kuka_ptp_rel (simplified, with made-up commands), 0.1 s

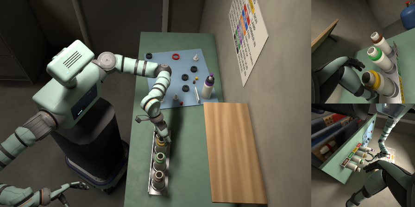R joints -30 78 54 122 146 -59 -94, 406 -378 247, 84 9 -53, -10 99 0, 81, tips 13 -10 103, 18 89 104, 3 90 105. L joints 81 46 -50 110 90 -106 89, 534 60 179, 0 0 -100, -95 31 0, 66, tips 13 0 104, 20 -78 105, 5 -79 105. Torso joints 202. Base. Camera 791 -420 1306, -29 47 -83, 85 53 0

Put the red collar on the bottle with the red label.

L: PTP_REL {A1 -0.92, A2 3.20, A3 2.19, A4 1.90, A5 2.59, A6 0.91, A7 -3.64}
L: GRIP(66.5)
